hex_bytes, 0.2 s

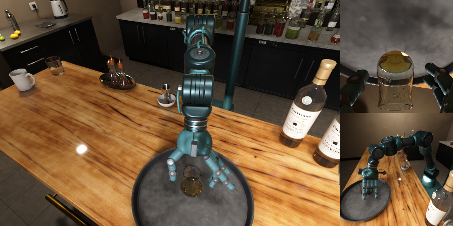R 39 504 306, -6 90 -42, 99 0 -14, 89, tips 0 -55 145, 35 100 131, 12 53 147, -12 53 147, -35 100 132. Camera 1635, -3 65 76, 100 5 0

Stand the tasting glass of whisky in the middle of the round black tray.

80B800614800800800464800800800800800800800800800800800800800800800
